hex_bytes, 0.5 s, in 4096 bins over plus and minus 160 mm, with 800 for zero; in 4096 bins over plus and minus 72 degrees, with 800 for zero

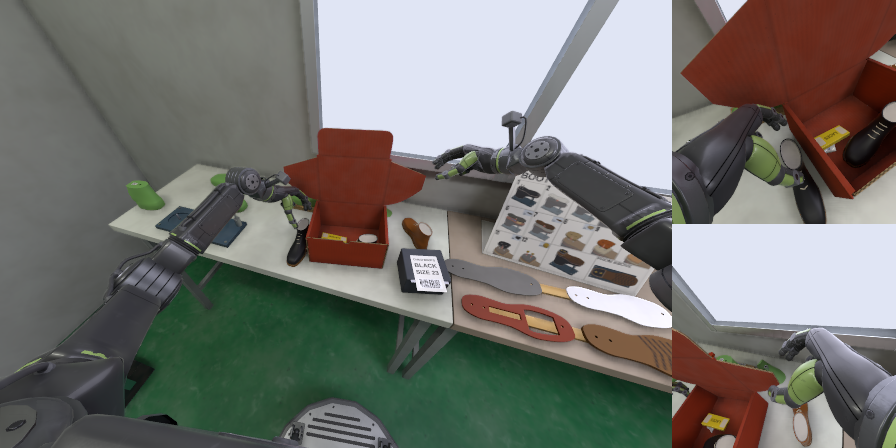R 292 337 558, -75 64 19, 24 0 97, 51, tips 15 14 124, 24 80 125, 6 80 125, -10 40 66, -22 39 59. L -113 493 537, 38 91 -16, -30 -5 -95, 79, tips 15 0 124, 24 -94 125, 6 -94 126, -10 -40 66, -22 -39 60. Base. Camera 607, 0 70 71, 100 0 0

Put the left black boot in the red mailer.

8008008008008008007778008008008008008008008008008008008008008008007737F995C8008008002C8800800800800800800800800800800800800800800800800800800
